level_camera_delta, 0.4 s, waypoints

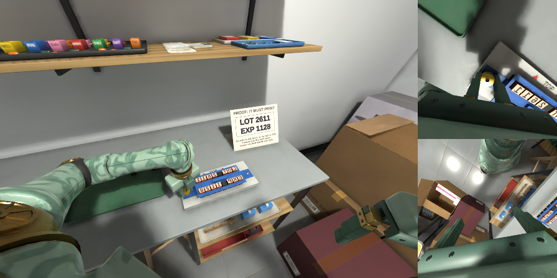R 287 286 50, 0 100 -1, -90 0 43, 110. L -88 502 283, 0 100 0, 74 0 67, 27. Base. Head 26 40. Camera 1343, 0 64 76, 100 0 0

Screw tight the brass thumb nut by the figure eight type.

R500500500 L500500500500605500473 B500500500 E499500
